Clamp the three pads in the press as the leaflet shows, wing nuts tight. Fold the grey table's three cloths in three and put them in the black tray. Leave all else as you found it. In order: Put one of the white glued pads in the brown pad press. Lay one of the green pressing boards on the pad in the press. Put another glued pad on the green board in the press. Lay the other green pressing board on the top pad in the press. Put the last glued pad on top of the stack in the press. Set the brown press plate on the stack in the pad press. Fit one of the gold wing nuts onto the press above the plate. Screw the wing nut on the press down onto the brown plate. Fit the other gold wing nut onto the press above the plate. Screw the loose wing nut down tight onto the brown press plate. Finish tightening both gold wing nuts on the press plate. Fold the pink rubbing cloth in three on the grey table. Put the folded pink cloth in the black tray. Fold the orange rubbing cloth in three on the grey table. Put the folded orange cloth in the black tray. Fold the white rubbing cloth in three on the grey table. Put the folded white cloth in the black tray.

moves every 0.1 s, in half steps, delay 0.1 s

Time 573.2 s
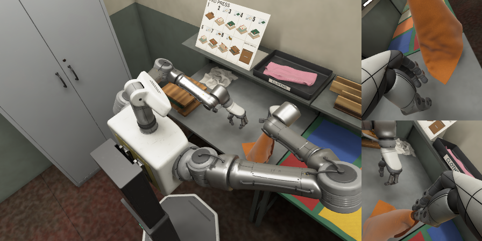C550 R571737429500600500510500599000t517541635i527552635m505551634r489546560e578663319 L540788473499600500410499543031t515473634i526426636m507426636r489457572e441716525

R506508487500492500500t503523491 L519548483500524498500e544500481
R504506490500492500500t503522491 L514542486500520498500e542502481
R501504492500492500500t503522491 L512536488498518498500e538502482
R501504492500494500500t503522491 L512528492498514500500
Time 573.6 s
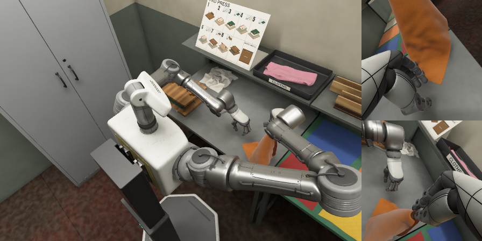C550 R573739426500600500503500600000t517541635i527552635m505551634r489546560e577663316 L545799469500600500420500560031t515473634i526426636m507426636r489457572e452716520

R501502494500496500500t503523491 L507518493500508500500
Rt503523491
Rt503523491
Rt503523491
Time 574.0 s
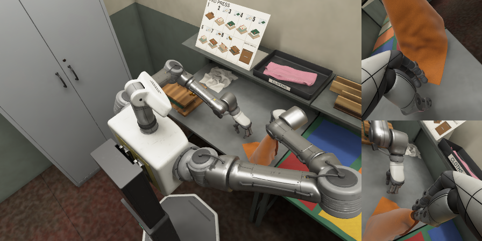C550 R574740425500600500501500600000t517541635i527552635m505551634r489546560e577663316 L546802468499600500422500562031t515473634i526426636m507426636r489457572e454716519

Rt503523491
Rt503523491
Rt503523491
Rt503523491
Rt503523491
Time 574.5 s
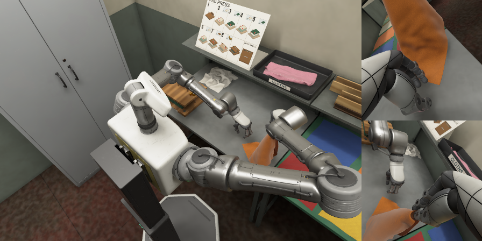C550 R574740426500600500501500600000t517541635i527552635m505551634r489546560e577663316 L546802468499600500422500562031t515473634i526426636m507426636r489457572e454716519

Rt503523491
Rt503523491
Rt503523491
Rt503523491 L498500498
Rt503523491 L502506486
Rt503523491 L509510471
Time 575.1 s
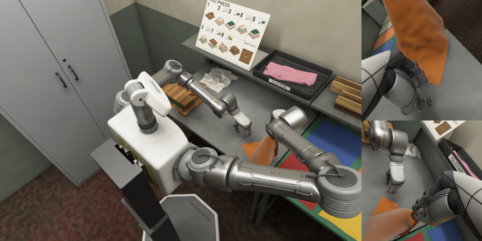C550 R573740426500600500501500600000t517541635i527552635m505551634r489546560e577663316 L546802468499600500422500562031t515473634i526426636m507426636r489457572e455717518

Rt503523491 L515514462
Rt503523491 L519518459
Rt503523491 L517518458
Rt503523491 L515516462
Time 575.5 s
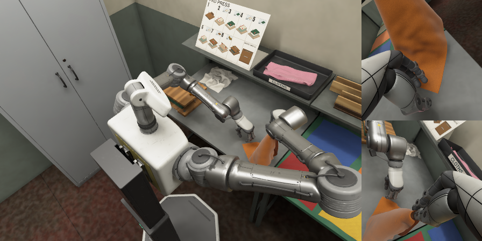C550 R573740425500600500501500600000t517541635i527552635m505551634r489546560e577663316 L550805461499600500422500562031t515473634i526426636m507426636r489457572e459721515

Rt503523491 L511516469
Rt503523491 L509518473
Rt503523491 L507518483
Rt503523491 L502514488
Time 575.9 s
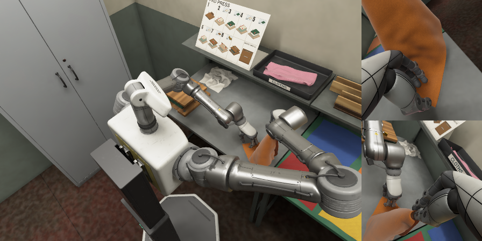C550 R573740426500600500501500600000t517541635i527552635m505551634r489546560e577663316 L553810454499600500422500562031t515473634i526426636m507426636r489457572e463727509

Rt503523491 L499508496
Rt503523491
Rt503523491 L498498500
Rt503523491
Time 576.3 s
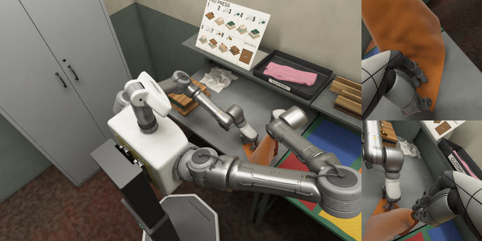C550 R573740426500600500501500600000t517541635i527552635m505551634r489546560e577663316 L554811453499600500422500562031t515473634i526426636m507426636r489457572e463728509

Rt503523491
Rt503523491 L498502500
Rt503523491 L498508500
Rt503523491 L498510500
Rt503523491 L498506500
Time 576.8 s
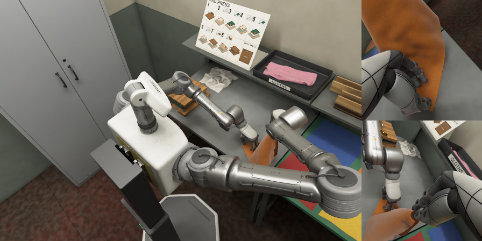C550 R573740426500600500501500600000t517541635i527552635m505551634r489546560e577663316 L554813453499600500422500562031t515473634i526426636m507426636r489457572e463729508

Rt503523491 L496504499
Rt503523491
Rt503523491 L496502501
Rt503523491
Rt503523491
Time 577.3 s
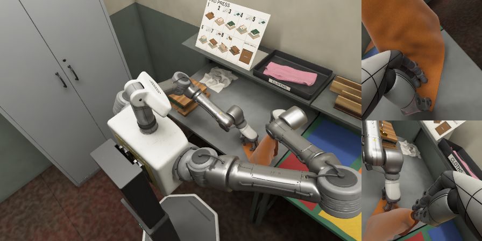C550 R573740425500600500501500600000t517541635i527552635m505551634r489546560e577663316 L554813453500600499422500562031t515473634i526426636m507426635r489457572e463729508

Rt503523491
Rt503523491 Lt500499500i500503500m500502500
Rt503523491 Lt501496500i500506500m500505500
Rt503523491
Rt503523491 L496504501t501496500i500506500m500505500
Rt503523491 Lt501497500i500506500m500505500
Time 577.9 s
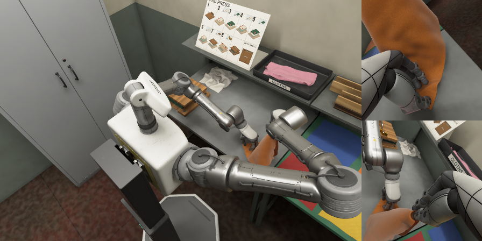C550 R573740425500600500501500600000t517541635i527552635m505551634r489546560e577663316 L554813453500600499422500562021t515469634i526432636m507431635r489457572e463729508

Rt503523491 Lt501497500i500506500m500505500
Rt503523491 Lt501497500i500506500m500505500
Rt503523491 Lt501496500i500506500m500505500
Rt503523491 Li500506500m500505500
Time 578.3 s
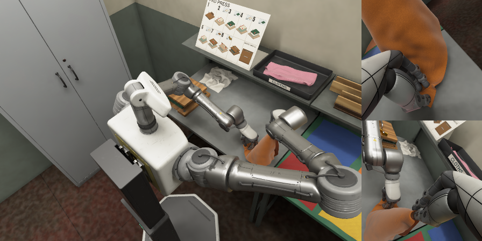C550 R573740425500600500501500600000t517541635i527552635m505551634r489546560e577663316 L554813453500600499422500562011t516466634i526440636m507438635r489457572e463729508

Rt503523491 Lt501496500i500506500m500505500
Rt503523491 Lt501496500i500506499m500505500
Rt503523491 Lt501496500i500505499m500505500
Rt503523491 Lt501496500m500505500
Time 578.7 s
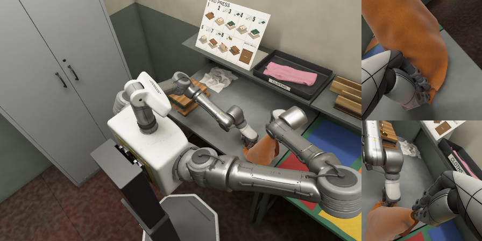C550 R573740426500600500501500600000t517541635i527552635m505551634r489546560e577663316 L554813453500600500422500562000t517462634i526447635m507444635r489457572e463729508

Rt503523491 Lt501495500m500504500
Rt503523491 Lt501495500m500504500
Rt503523491 Lt501494499i498503499m500502499
Rt503523491 Lt502486496i497507498m500506497r500500497
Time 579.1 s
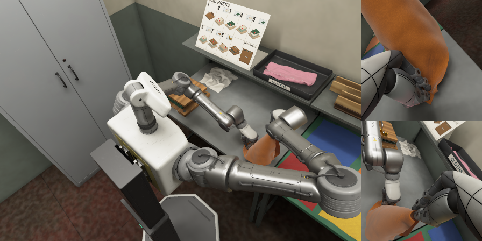C550 R573740425500600500501500600000t517541635i527552635m505551634r489546560e577663316 L554813453500600500422500562000t517461635i526447635m507447636r489457572e463729508

Rt503523491 Lt502479492i496510496m499510495
Rt503523491 Lt503477491i496511495m499511494r500500497
Rt503523491 Lt502478492r500500497
Rt503523491 Lt502480492r500500497
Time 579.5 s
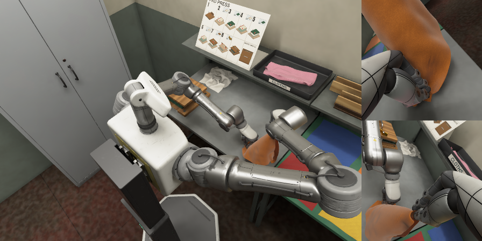C550 R573740426500600500501500600000t517541635i527552635m505551634r489546560e577663316 L554813453499600500422500562000t517456634i524450634m508452634r489457568e463729508

Rt503523491 Lt502481493m498506497r500500497
Rt503523491 Lt502481492r500500497
Rt503523491 Lt502481492r500499497
Rt503523491 Lt502481492r500499497
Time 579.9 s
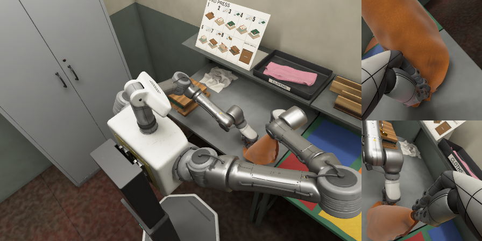C550 R573740426500600500501500600000t517541635i527552635m505551634r489546560e577663316 L554813453499600500422500562000t517456634i525448635m507453633r489456564e463729508

Rt503523491 Lt502481492
Rt503523491 Lt502481492r500499498
Rt503523491 Lt502481493
Rt503523491 Lt502481493r500499499
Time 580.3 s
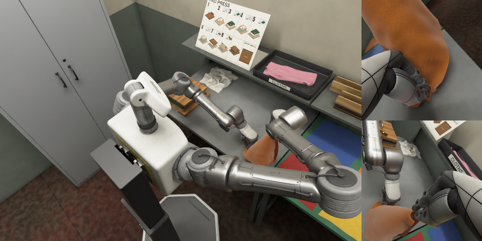C550 R573740426500600500501500600000t517541635i527552635m505551634r489546560e577663316 L554813453499600500422500562000t517456634i525448635m506454633r489455561e463729508

Rt503523491 Lt502481493r499498499
Rt503523491 Lt502481492
Rt503523491 Lt502481492
Rt503523491 Lt502481492
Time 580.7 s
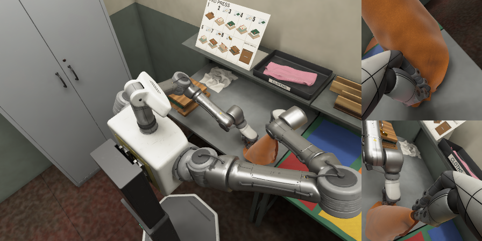C550 R573740426500600500501500600000t517541635i527552635m505551634r489546560e577663316 L554813453499600500422500562000t517456634i525448635m506454633r488453560e463729508

Rt503523491 Lt502482492
Rt503523491 Lt502482492
Rt503523491 Lt502482492
Rt503523491 Lt502482493
Rt503523491 Lt502481493
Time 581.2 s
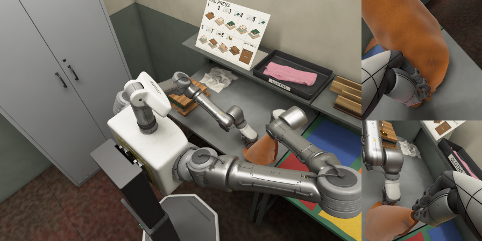C550 R573740426500600500501500600000t517541635i527552635m505551634r489546560e577663316 L554813453499600500422500562000t517456634i525448635m506454633r488453560e463729508

R496498501t503523491 L493496503t502481493
R496498501500498500500t503523491 L489486506t502481493
R493498503500496500500t503523491 L484474511t502482493
R493498503500496500500t503523491 L482462513t502482493
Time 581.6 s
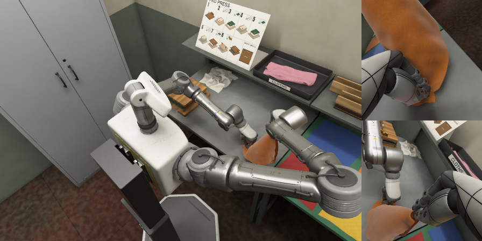C550 R573740426499600500500500600000t517541635i527552635m505551634r489546560e577663316 L552811454499600500422500562000t518455634i525447635m506454633r488453560e462728510

R491500503500496498500t503523491 L477454518500498500500t502482493
R491500505500496498500t503523491 L472448522500496500500t502482493
R491502505500494500500t503523491 L467446527500494500500t502482492e472460534
R491502505500494500500t503523491 L462446530500494500500t502482492e468458535
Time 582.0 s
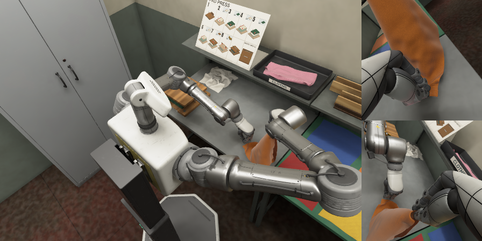C550 R572740427500600500497500600000t517541635i527552635m505551634r489546560e577663317 L548802458500600500421500561000t518455634i525447635m506454633r488453560e457724514

R491502505500494500500t503523491 L460446532500494502500t501490496i499504498m500497500r501501501e460464534
R489502506500494500500t503522491 L458448531500492502500t500492497m500496500r500500499e458468531
R489504506500492500500t503522491 L458448531500492500500t500499499i500501499m500494502
R489504506500492500500t503523491 L458448531500492500500t500500499i500501499m500495502r500500501
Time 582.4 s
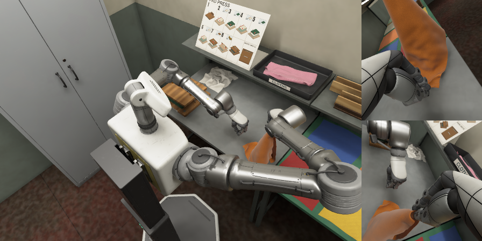C550 R571741428500600500492500600000t517541635i527552635m505551634r489546560e578663319 L539790466500600500417500556000t518454633i526445635m506451632r489453560e446715523

R489504506500492500500t503523491 L460448534500492502500m500495502r500501503
R488504508500492500500t503523491e507494519 L460448534498490502500i500501500r500502504
R489506506500492500500t503523491 L458448533500492502500m500496502r500501503
R489506506500494500500t503523491 L458448533500492500500r500501502
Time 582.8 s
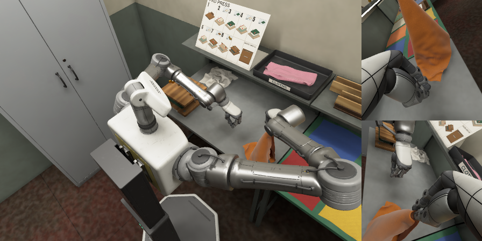C550 R569743429500600500486500599000t517541635i527552635m505551634r489546560e579662321 L531780472500600500414500550000t518455633i526445636m506449633r489455563e436707529

R489508504500494500500t503523491 L458448531500492500500r500500502
R489506504500494500500t503523491 L458448531500490502500
R489506504500492498500t503523491 L458450531500490502500
R491506505500492498500t503523491 L458450533500490500500t500499500i499502499
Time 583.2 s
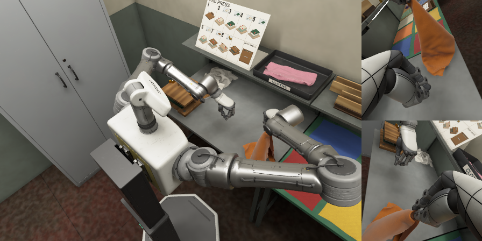C550 R568744430500600500482500598000t517541635i527552635m505551634r489546560e580663323 L523769479500600500410500544000t518456633i526445636m506447634r489455565e425699532

R491504505500494500500t503523491 L458452535500490500500
R493504505500496500500t503523491 L456452535500490502500
R493504503500496500500t503522491 L458454533500490502500m500501500
R493506503500494500500t502522491 L458456531500488500500
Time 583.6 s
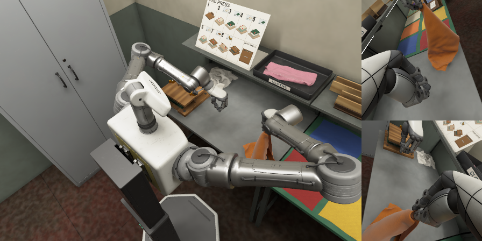C550 R567746431500600500478500598000t517541635i527552635m505551634r489546560e580663325 L514759487500600500407500538000t518456633i526445635m506447634r489455565e413691534

R493506503500494500500t503523491 L462460530500490500500
R493506503500496500500t503523491 L465464527500490502500e458460499
R494504501500496500500t503523491 L470468523500492502500
R494504499500496500500t502523491 L472472520500492500500t500498500
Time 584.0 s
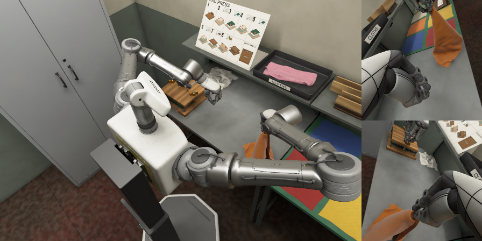C550 R566747432500600500474500597000t517541635i527552635m505551634r489546560e581664326 L507752493500600499405500531000t518456633i526445635m506447634r489455565e403684533

R494502501t502523491 L477478516500494500500
R494502501500496500500t502523491 L482482513t500497500m501500500
Rt502523491 L488488508500498502500
R498500500t502523491 Li499502499
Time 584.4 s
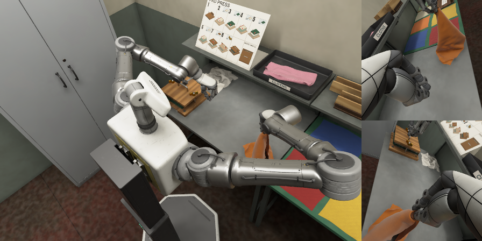C550 R565748432500600500472500596000t517541635i527552635m505551634r489546560e581664327 L504748496500600499404500528000t518455634i526445635m507447635r489455565e398680532

Rt502523491 Lt500498499
Rt502522491 Lt500498499
Rt502522491 Lt500498499
Rt503523491
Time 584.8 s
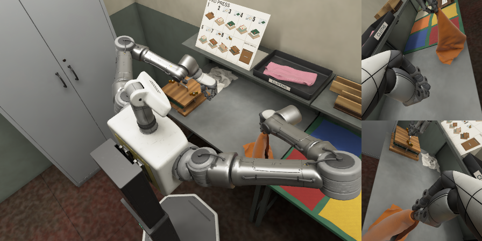C550 R565748432500600500472500596000t517541635i527552635m505551634r489546560e581664327 L504748496499600499404499527000t518455634i526445635m507447635r489455565e398680532

Rt503523491
Rt503523491 L498498500
Rt502523491
Rt502523491
Rt502523491
